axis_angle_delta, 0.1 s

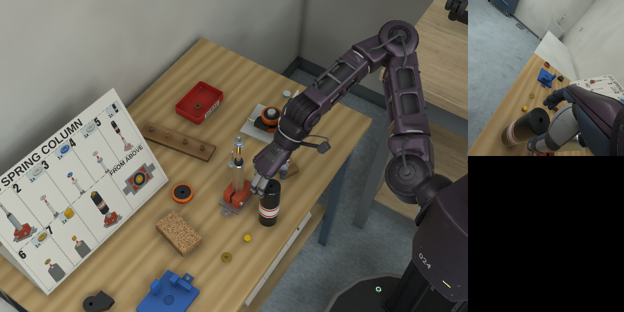R 265 -382 158, 0 0 -100, 99 12 0, 60, tips 13 3 104, 20 75 105, 5 76 105, -8 33 55, -18 33 50. Base. Camera 752 194 1283, -33 -50 -80, -83 55 0

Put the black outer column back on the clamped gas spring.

position: 0.0 0.1 -1.7; rotation: -0.62 -0.65 -0.44 0.1; gripper: 5.8; thumb: 0.0 0.1 0.0; index: 0.0 -0.1 0.0; middle: 0.0 -0.1 0.0; little: 0.0 0.0 0.0
base: 0.0 0.0 0.0
